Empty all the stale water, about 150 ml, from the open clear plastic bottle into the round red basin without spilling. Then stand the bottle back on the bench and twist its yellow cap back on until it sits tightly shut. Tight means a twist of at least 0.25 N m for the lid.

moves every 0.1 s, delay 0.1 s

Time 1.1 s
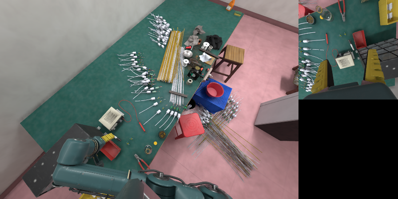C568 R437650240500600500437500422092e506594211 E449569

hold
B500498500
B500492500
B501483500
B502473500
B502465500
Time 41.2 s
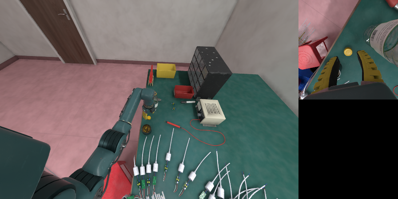C552 R498668343501600500570500571052e462608278 E598552

R501523499500500501494
R501526499
R500521500
R499513500
R500504500501500500500
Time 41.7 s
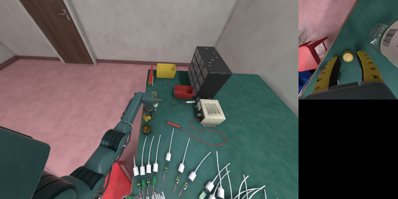C552 R498678343500600499570501571047e463610278 E598552

hold
R500500500500500500460
R500500500500500500460
R500500500500500500460
R500500500500500500468
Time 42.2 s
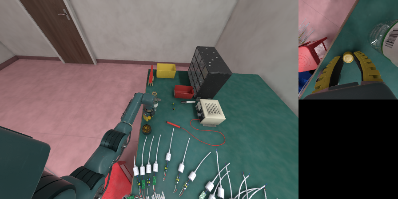C552 R498678343500600500570500571028e462610278 E598552

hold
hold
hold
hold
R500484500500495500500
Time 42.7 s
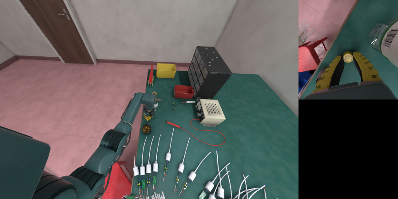C552 R498678343500600500570500571024e462610278 E598552

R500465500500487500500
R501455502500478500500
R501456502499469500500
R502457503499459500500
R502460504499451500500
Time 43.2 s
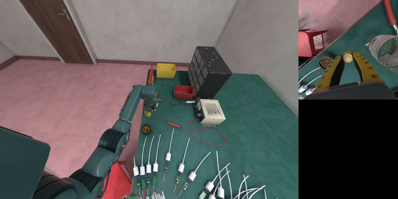C552 R499659344500600501539499592023e462607278 E598552

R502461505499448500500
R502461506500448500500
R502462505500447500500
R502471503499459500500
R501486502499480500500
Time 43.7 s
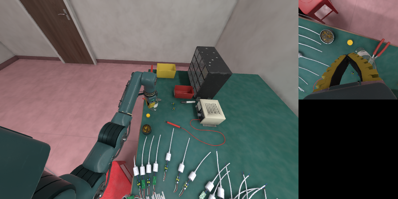C552 R500639346500600501448499586000e464599282 E598552

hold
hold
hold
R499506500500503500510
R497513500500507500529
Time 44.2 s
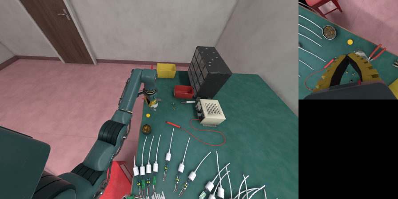C552 R500637347500600500441500581000e464597283 E598552

R495521500500511500500
R494526502500514500536
R494531502500515500500
R494536502500514500514
R496540502500510500500
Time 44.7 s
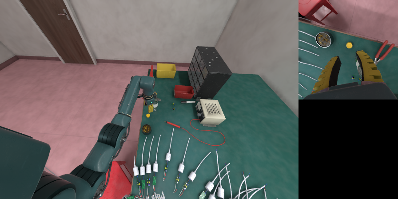C552 R497651347500600500460500592051e463602282 E598552

R499540502501506500500
R501533502501503500500
R501524501
R501512502
hold
